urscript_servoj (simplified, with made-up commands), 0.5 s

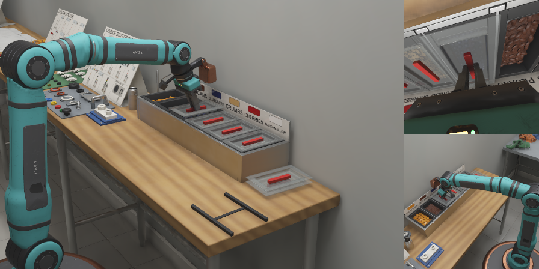R joints -70 1 100 -4 59 12, 310 632 117, 18 29 -94, -86 51 0, 13. Camera 1153 -1058 782, -40 83 -38, 90 43 -1
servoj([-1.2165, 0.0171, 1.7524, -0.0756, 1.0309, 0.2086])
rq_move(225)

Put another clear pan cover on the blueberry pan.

servoj([-1.2174, 0.0201, 1.7721, -0.0773, 1.0080, 0.2120])
rq_move(239)
